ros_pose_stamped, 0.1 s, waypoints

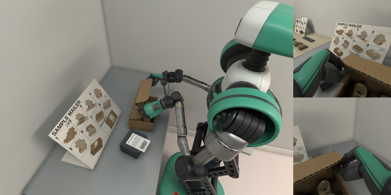R 476 -159 180, 49 43 -76, 79 -58 19, 0, tips 22 40 123, 22 57 126, 6 47 123, -10 43 56, -22 42 51. L 420 58 182, 62 -14 -77, -43 -89 -18, 0, tips 24 -40 123, 25 -57 128, 6 -45 123, -10 -43 56, -22 -42 51. Base. Camera 157 614 878, 28 -67 -69, -92 -40 2
right_pose: {position: {x: 0.4759, y: -0.1585, z: 0.1803}, orientation: {x: -0.821, y: -0.451, z: -0.341, w: 0.073}}
right_gripper: {position: 0.0000}
right_thumb: {thumb_x: 0.0221, thumb_y: 0.0398, thumb_z: 0.1228}
right_index: {index_x: 0.0223, index_y: 0.0572, index_z: 0.1261}
right_middle: {middle_x: 0.0061, middle_y: 0.0471, middle_z: 0.1233}
right_ring: {ring_x: -0.0104, ring_y: 0.0429, ring_z: 0.0558}
right_little: {little_x: -0.0219, little_y: 0.0419, little_z: 0.0506}
left_pose: {position: {x: 0.4195, y: 0.0576, z: 0.1817}, orientation: {x: -0.909, y: 0.239, z: -0.340, w: 0.012}}
left_gripper: {position: 0.0000}
left_thumb: {thumb_x: 0.0235, thumb_y: -0.0397, thumb_z: 0.1234}
left_index: {index_x: 0.0246, index_y: -0.0570, index_z: 0.1275}
left_middle: {middle_x: 0.0059, middle_y: -0.0453, middle_z: 0.1229}
left_ring: {ring_x: -0.0104, ring_y: -0.0427, ring_z: 0.0562}
left_little: {little_x: -0.0218, little_y: -0.0417, little_z: 0.0507}
base: {forward: 0.0000, left: 0.0000, turn_left: 0.000}

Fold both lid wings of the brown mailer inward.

right_pose: {position: {x: 0.4576, y: -0.1535, z: 0.1525}, orientation: {x: -0.793, y: -0.462, z: -0.392, w: 0.069}}
right_thumb: {thumb_x: 0.0216, thumb_y: 0.0781, thumb_z: 0.0991}
right_index: {index_x: 0.0184, index_y: 0.0307, index_z: 0.1129}
right_middle: {middle_x: 0.0035, middle_y: 0.0306, middle_z: 0.1121}
right_ring: {ring_x: -0.0101, ring_y: 0.0424, ring_z: 0.0560}
right_little: {little_x: -0.0215, little_y: 0.0418, little_z: 0.0505}
left_pose: {position: {x: 0.3993, y: 0.0475, z: 0.1589}, orientation: {x: -0.884, y: 0.258, z: -0.389, w: 0.028}}
left_gripper: {position: 0.0008}
left_thumb: {thumb_x: 0.0215, thumb_y: -0.0797, thumb_z: 0.0984}
left_index: {index_x: 0.0164, index_y: -0.0267, index_z: 0.1130}
left_middle: {middle_x: 0.0036, middle_y: -0.0298, middle_z: 0.1122}
left_ring: {ring_x: -0.0106, ring_y: -0.0430, ring_z: 0.0561}
left_little: {little_x: -0.0214, little_y: -0.0417, little_z: 0.0506}
base: {forward: -0.0002, left: -0.0002, turn_left: 0.000}
